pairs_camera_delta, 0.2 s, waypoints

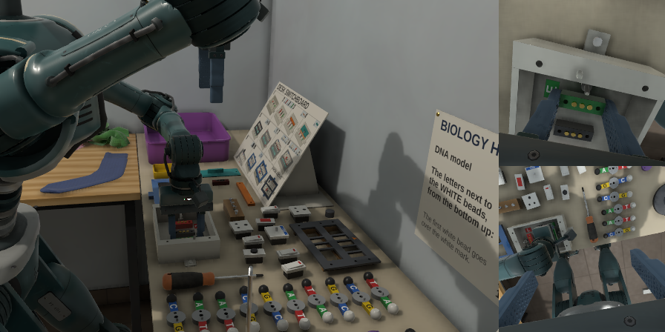R -69 -138 850, -4 93 35, 24 35 -90, 110. L -140 161 1076, -4 93 36, -97 6 -24, 49. Base. Camera 562, 4 -94 -35

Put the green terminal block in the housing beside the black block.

R: position x=+0 y=+0 z=+0 | L: position x=+0 y=+8 z=+3 rotation rx=+0.0 ry=+0.0 rz=-0.1 grip=-12
